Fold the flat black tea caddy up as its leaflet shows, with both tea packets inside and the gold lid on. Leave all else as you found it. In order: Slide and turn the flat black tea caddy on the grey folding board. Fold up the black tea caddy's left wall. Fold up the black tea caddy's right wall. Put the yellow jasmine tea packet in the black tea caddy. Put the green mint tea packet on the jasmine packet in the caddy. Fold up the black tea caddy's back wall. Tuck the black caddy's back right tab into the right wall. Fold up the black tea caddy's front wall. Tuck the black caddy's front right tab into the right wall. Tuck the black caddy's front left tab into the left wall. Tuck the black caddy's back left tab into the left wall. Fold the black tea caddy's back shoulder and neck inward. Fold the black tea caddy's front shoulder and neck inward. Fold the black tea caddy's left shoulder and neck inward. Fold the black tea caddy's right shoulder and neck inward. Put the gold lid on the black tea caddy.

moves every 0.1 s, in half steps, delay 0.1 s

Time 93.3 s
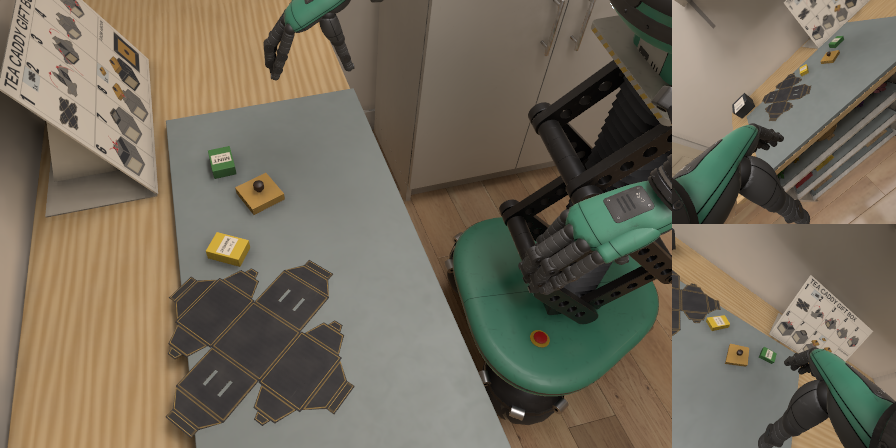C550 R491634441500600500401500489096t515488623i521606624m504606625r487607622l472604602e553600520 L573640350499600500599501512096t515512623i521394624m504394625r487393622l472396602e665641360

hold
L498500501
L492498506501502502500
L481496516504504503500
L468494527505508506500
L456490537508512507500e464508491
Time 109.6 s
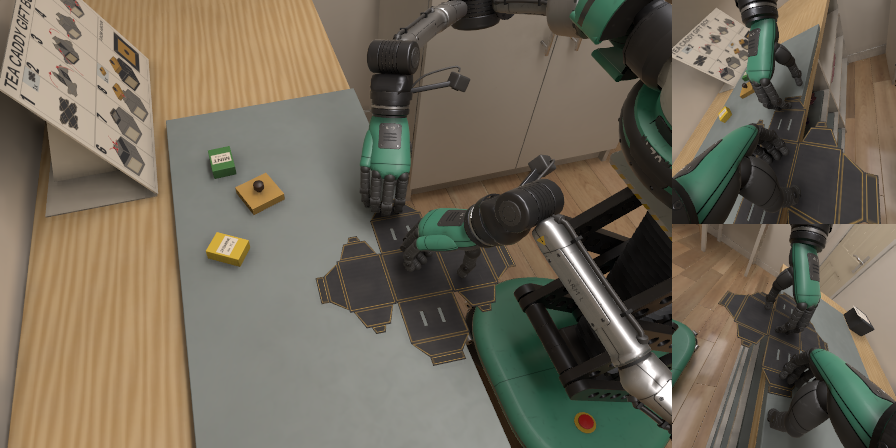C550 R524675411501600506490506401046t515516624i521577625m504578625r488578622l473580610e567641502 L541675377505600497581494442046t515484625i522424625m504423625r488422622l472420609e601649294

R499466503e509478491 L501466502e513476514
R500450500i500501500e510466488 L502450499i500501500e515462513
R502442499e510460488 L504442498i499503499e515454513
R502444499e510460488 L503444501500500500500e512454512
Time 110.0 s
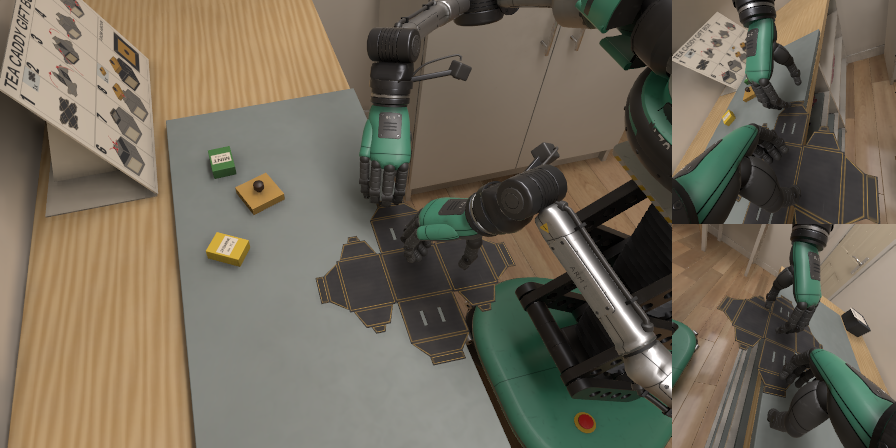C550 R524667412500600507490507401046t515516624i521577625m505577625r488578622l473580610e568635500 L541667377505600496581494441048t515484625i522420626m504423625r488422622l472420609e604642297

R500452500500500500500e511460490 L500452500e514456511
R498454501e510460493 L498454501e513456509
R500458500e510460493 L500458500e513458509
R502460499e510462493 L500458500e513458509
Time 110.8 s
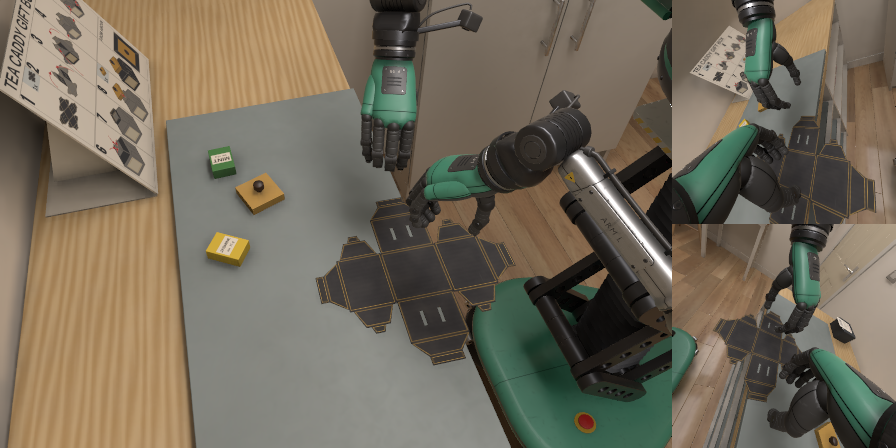C550 R524648412500600507490507401046t515516624i521577625m505577625r488578622l473580610e572619496 L541647377505600496581494441046t515484625i521423625m504423625r488422622l472420609e608624301

R500462500e507464492 L500462500e509462509
R500462500e507466492 L500462500e510462511
R500464500e508466489 L500464500e510464511
R500474500e511468490 L500474500e514468511
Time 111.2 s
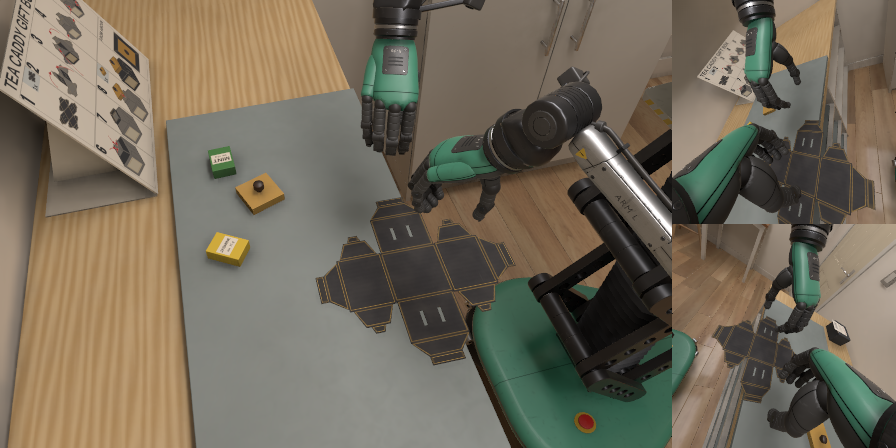C550 R524640412500600507490507401046t515516624i521577625m505577625r488578622l473580610e574612495 L541639377505600496581494441046t515484625i521423625m504423625r488422622l472420609e610616303

R500488500502500499500e507484492 L500488500501500497500e511484508
Le505498506
hold
hold
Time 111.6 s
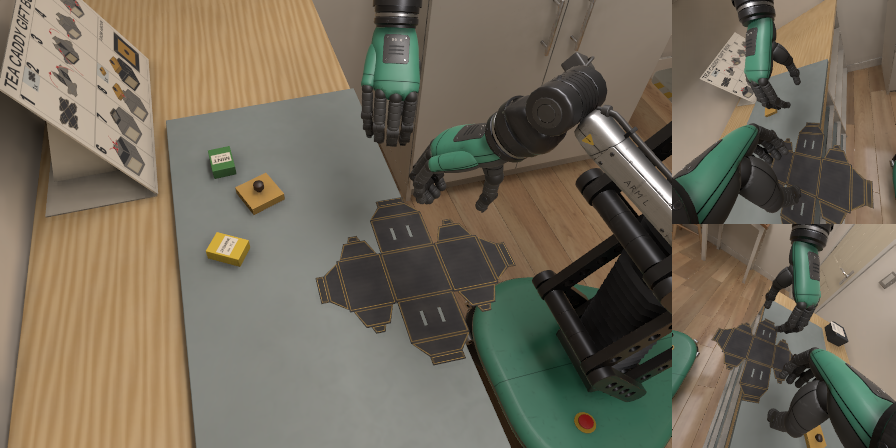C550 R524638412501600507490507401046t515516624i521577625m505577625r488578622l473580610e575609494 L542637377506600496581493441046t515484625i521423625m504423625r488422622l472420609e612615305

hold
hold
Rt506503501i500505500m499502500
Rt531518498i501523498m499512502r500506501l499501499
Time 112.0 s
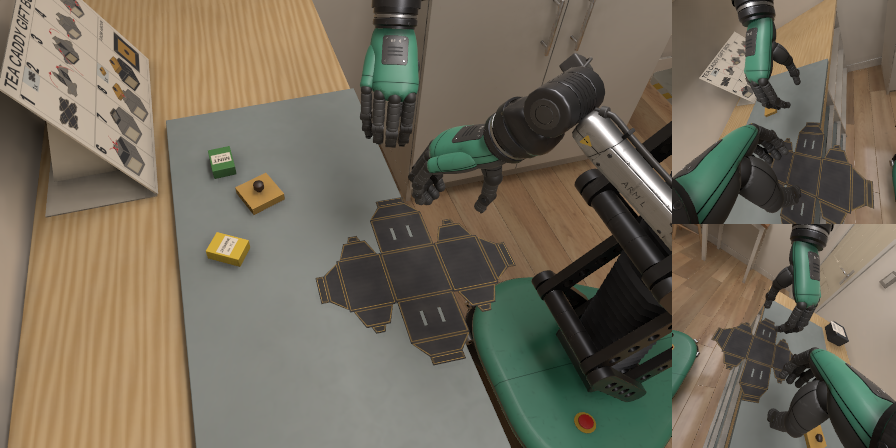C550 R524638412501600507490507401046t515516624i521577625m505577625r488578622l473580610e575609494 L541637377506600496581493441046t515484625i521423625m504423625r488422622l472420609e612615305

Rt550540485i503545489m499536502r498522500l496510498
Rt547559467i505552479m500563485r497542494l493523492
Rt517566456i504539478m501557479r496555479l491532485
Rt489553461i502519486m501533482r497542477l492531479
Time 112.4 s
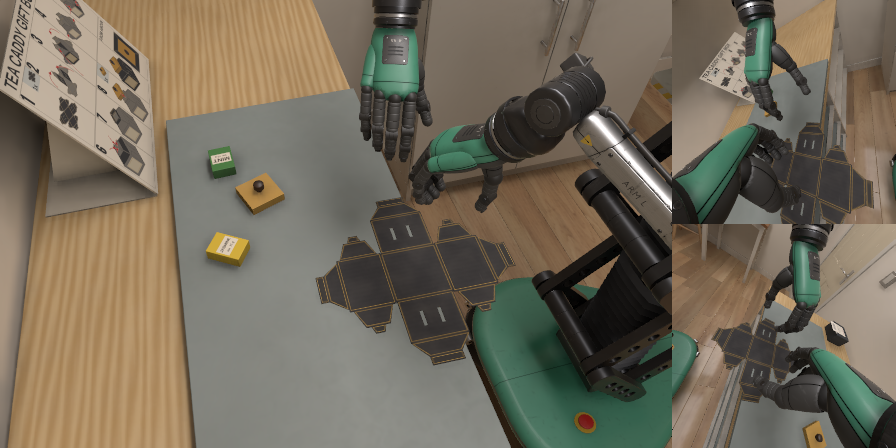C550 R524638412500600507490507401050t571563604i525628611m503628621r485611620l467596605e575609494 L541637377506600496581493441046t515484625i521423625m504423625r488422622l472420609e612615305

Rt486527481i501507493m501511491r499514491l496515489
Rt491509495m500503496r500503497l498507494
Rt496496507i502494506m500474515r500488509l499498502
Rt491488514i502481515m500418512r503443516l502476514
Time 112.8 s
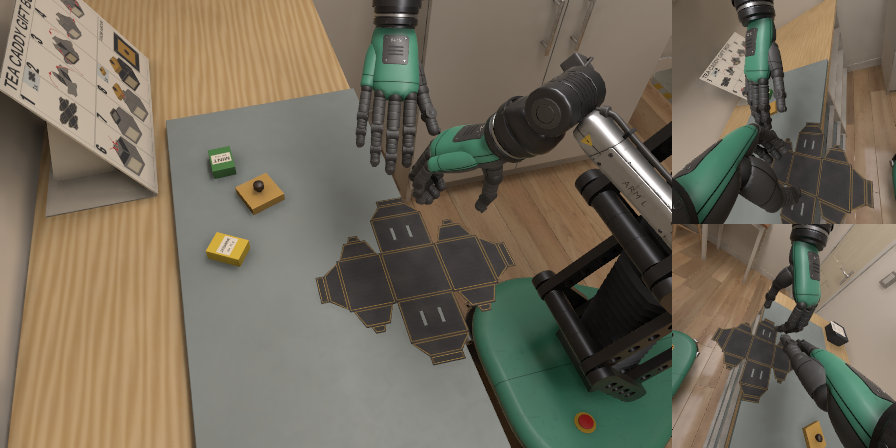C550 R524638412500600507490507401028t559601576i526640601m504648607r483638605l461619590e575609494 L541637377506600496581493441046t515484625i521423625m504423625r488422622l472420609e612615305

Rt483482516i502476517m501396472r506405488l512432506
Rt475485512i502483511m501424444r506416449l516423472
Rt478491504r504457443l511448451
Rt487495500i500496502l506484461
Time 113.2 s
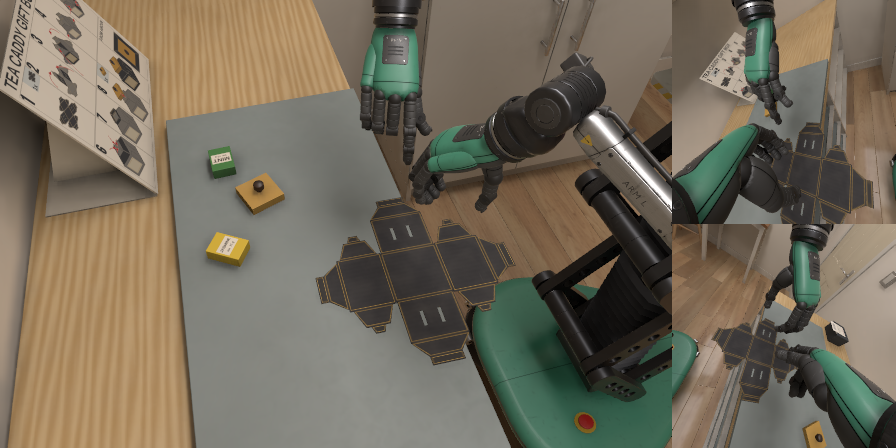C550 R524638412500600507490507401000t542584597i529616618m505540579r490538581l473541583e575609494 L541637377506600496581493441046t515484625i521423625m504423625r488422622l472420609e612615305

Rt496495496i499494503m500500493l503500487
Rt503493498m500501494r500501494l501501495 L500500500i500499500m500499500r500499500l501499500
R514512506499502516500t501497499 L478522495501510502500t500501500
R536532514497506539500t500497499m500500498r500501497 L445556487504524503500
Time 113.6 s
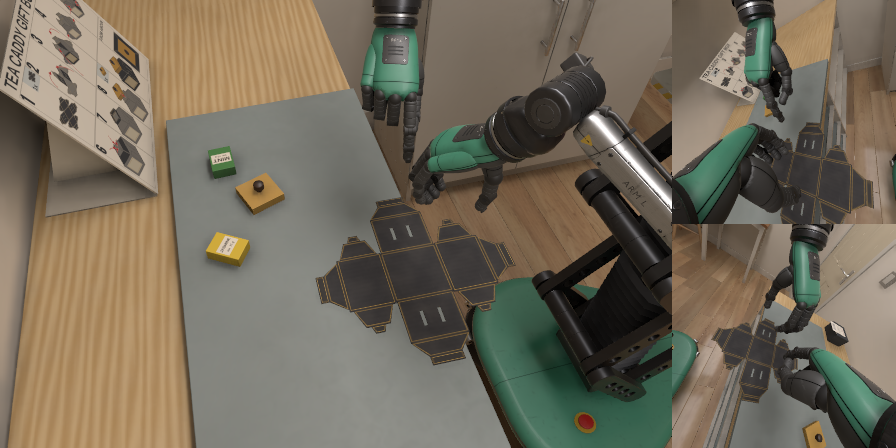C550 R524638412500600507490507401000t533581595i529611621m505540565r490537560l478537556e576610495 L541637377506600496580493441047t515484625i521422625m504422625r488422622l472420609e612615305

R554548520497510557500t499498500 L421582483504536505500
R561550521496510564500 L413590480504540505500
R560548518495508563500 L415588481505538506500
R554544514497506557500 L421580480505534506500
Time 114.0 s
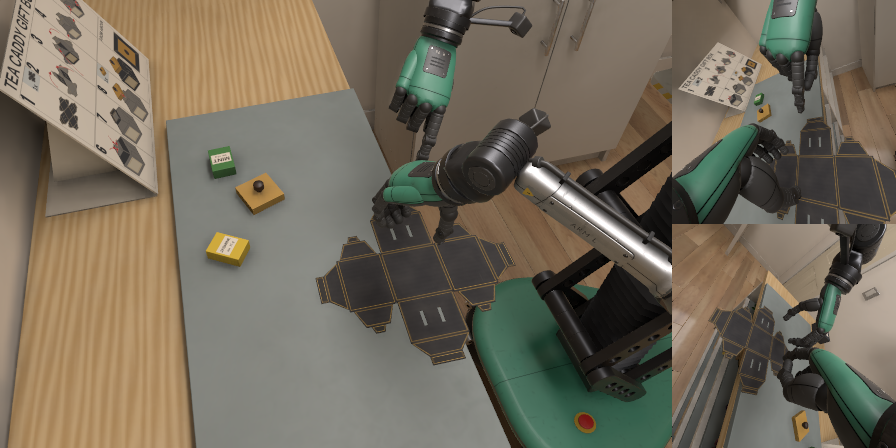C550 R533647416461592506482499402000t533578594i529610622m505540564r490538559l478538554e593607513 L525654373503600498564496423048t515485625i521422625m504422625r488421622l473419609e607616312

R546542513497506553500 L430574483505530506500
R542538513497506548500 L445566487504524505500
R537536513497506544500 L461558492502518504500
R528526511500504536500 L480546496
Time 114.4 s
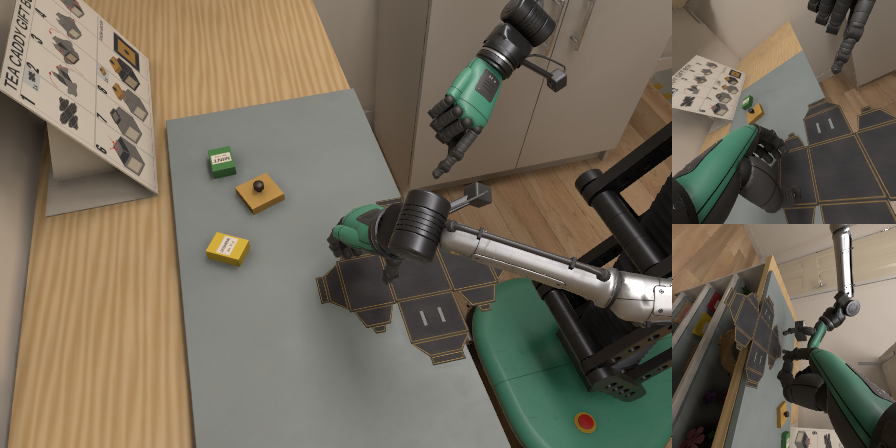C550 R541655418432573506480490403000t532578595i529610622m505540564r490538559l478538554e608610518 L512668370501600500547500412048t515485625i521422625m504422625r488421622l473419609e599615323

R517518507501504524500 L493536499
R509508505500502513500 L499520498501500502500
R503504501501502506500 L499508498
hold
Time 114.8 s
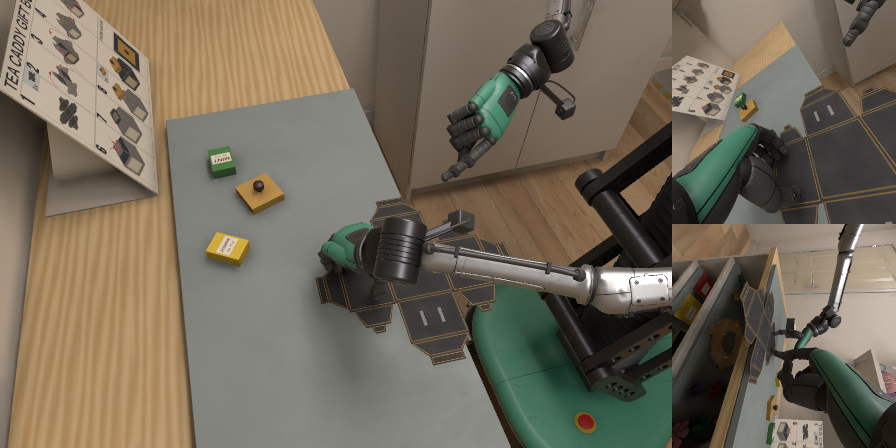C550 R544657420422563507480486403000t532578595i529610622m505540564r490538559l478538554e614613518 L510675370500600501545501411048t515485625i521422625m504422625r488421622l473419609e598616326

hold
R501500502
hold
hold
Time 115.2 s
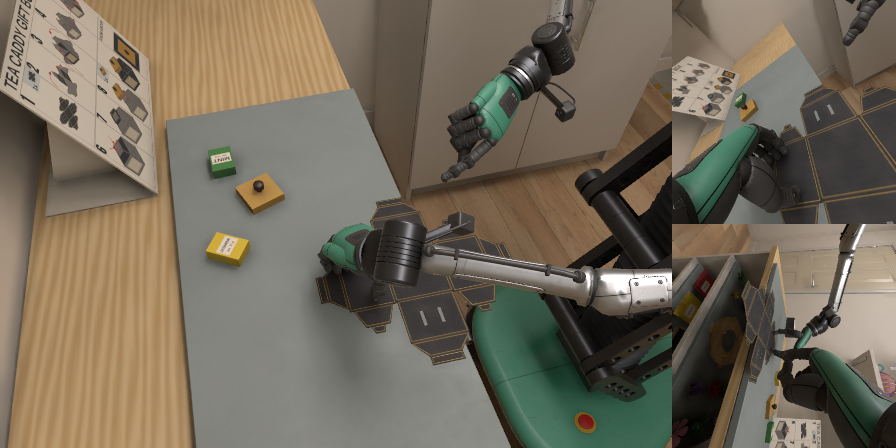C550 R544658420422562508480486403000t532578595i529610622m505540564r490538559l478538554e614613518 L510675370500600501545501411048t515485625i521422625m504422625r488421622l473419609e598616326

L500502500
L500506500
L500512500
L502516499
L502518499t499499500
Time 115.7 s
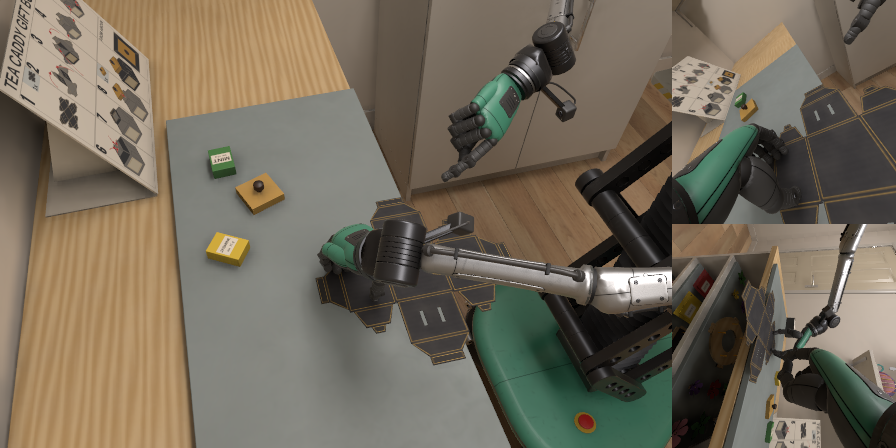C550 R544658420422562508480486403000t532578595i529610622m505540564r490538559l478538554e614613518 L510675370499600500545501411049t515486624i521422625m504422625r488421622l473419609e598616327

hold
hold
R496506497 Lt499498500m500499501
R493536499 L501520497i501499501
